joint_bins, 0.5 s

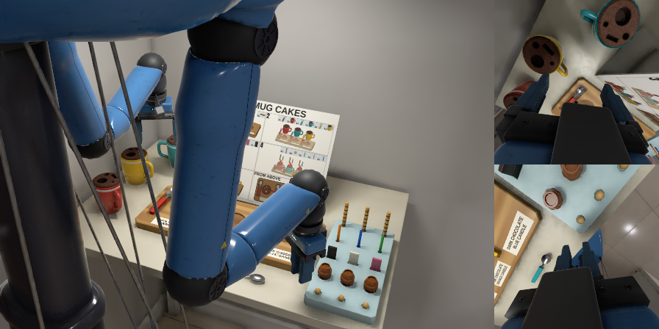R joints 4 -19 115 0 -95 25, 321 -236 88, 2 -1 -100, -50 -87 0, 22. L joints 17 13 95 -1 -104 23, 503 352 161, 6 4 -100, 66 -75 1, 94. Torso joints 845. Base. Camera -432 -582 843, 72 47 -51, 56 -83 3

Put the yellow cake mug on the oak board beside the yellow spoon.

128 128 128 128 128 128 60 165 134 100 133 139 131 255 128 128 128 128
